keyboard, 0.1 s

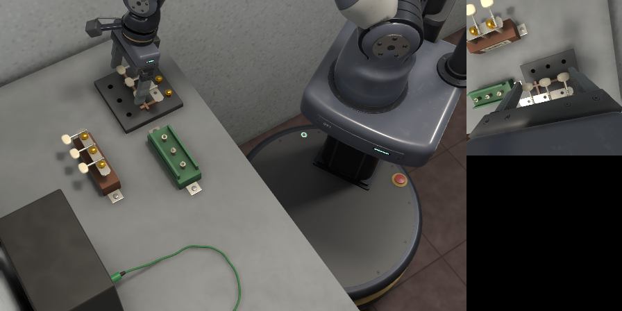R -173 1032 788, -23 96 -14, -52 0 85, 96. Camera 1116, 3 86 51, 100 -4 0

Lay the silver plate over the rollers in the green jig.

> d9 s20 j1 x6
